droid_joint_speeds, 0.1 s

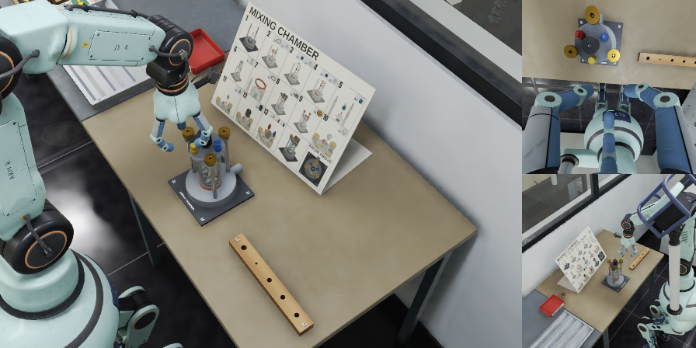R joints -12 -9 125 -3 53 128, 306 62 288, 1 0 -100, -43 -90 0, 49, tips 0 -33 146, 28 16 146, -28 16 147. Torso joints 219. Base. Camera -9 -684 1235, 33 49 -81, 82 -57 -1

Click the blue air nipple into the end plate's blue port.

[-0.01, -0.35, 0.37, 0.00, -0.02, 0.02, 0.65, 0.000, 0.000, 0.000, 0.000, 0.000, 0.000, 0.000, 0.000, 0.000, 0.000, 0.000, 0.000, 0.00]
